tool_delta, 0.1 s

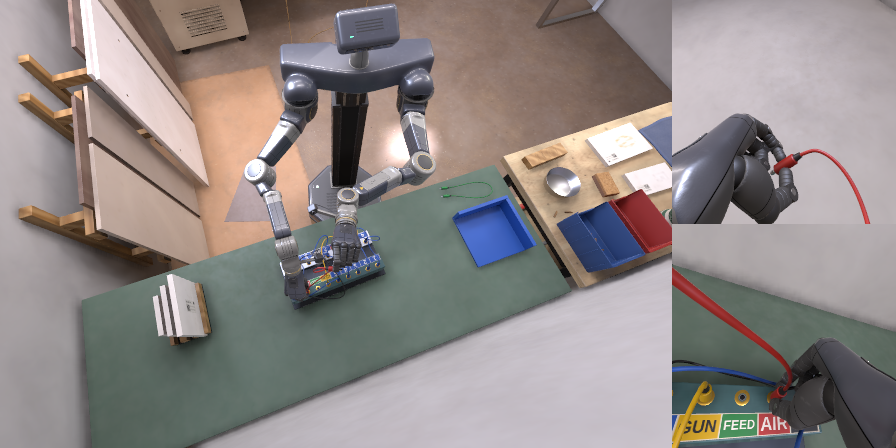R -95 1172 161, 22 98 -1, -4 0 -100, 3, tips 15 33 125, 16 56 127, 6 44 73, -10 41 64, -21 39 58. L 10 801 157, -12 30 -95, -3 95 30, 1, tips 18 -35 106, 19 -56 107, 7 -45 63, -10 -43 56, -22 -42 51. Base. Camera 2131, 1 94 35, 100 -1 0

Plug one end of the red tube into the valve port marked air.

R502500492501500500497t500507499i501494498m500500500r500500500l500500499 L500500501500500500499t501485492i503514491m500500500r500501499l501501500 B500500500
